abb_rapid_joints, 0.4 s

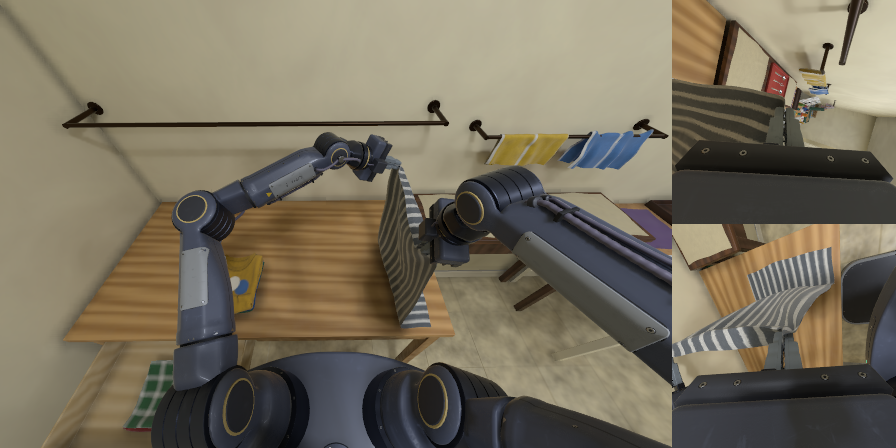R joints 13 -18 30 118 -17 64 117, 333 -197 1200, 34 0 -94, -93 14 -34, 2. L joints 6 67 76 71 112 -38 -97, 610 -172 1222, 39 -82 -42, 17 -39 91, 2. Torso joints 586. Base. Head 0 49. Camera 51 -1 1598, 66 0 -75, 0 -100 0
T_ROB_R: MoveAbsJ [12.6,-17.9,30.0,118.3,-17.1,63.8,117.3], vmax, fine, tool0;
T_ROB_R: g_MoveTo 2.0;
T_ROB_L: MoveAbsJ [5.6,67.0,75.6,71.0,112.1,-37.5,-97.0], vmax, fine, tool0;
T_ROB_L: g_MoveTo 1.9;
Set_torso [586.5];
Set_base [0.0,0.0,0.0];
Set_head [0.0,48.8];

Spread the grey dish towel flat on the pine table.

T_ROB_R: MoveAbsJ [12.2,-13.8,36.7,122.9,-19.8,58.1,125.9], vmax, fine, tool0;
T_ROB_R: g_MoveTo 0.0;
T_ROB_L: MoveAbsJ [11.4,68.5,77.7,73.3,115.0,-42.0,-103.6], vmax, fine, tool0;
T_ROB_L: g_MoveTo 0.2;
Set_base [0.2,-0.1,0.0];
Set_head [-0.1,48.7];
